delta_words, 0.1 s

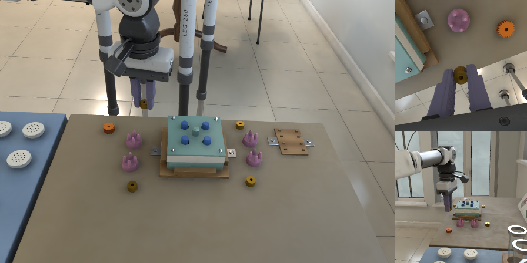R -78 415 513, 1 100 0, -99 1 15, 16. Base. Camera 489, 6 69 72, 100 -8 0

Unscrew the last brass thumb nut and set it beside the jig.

R left 4 down 35 cw 25 close 5
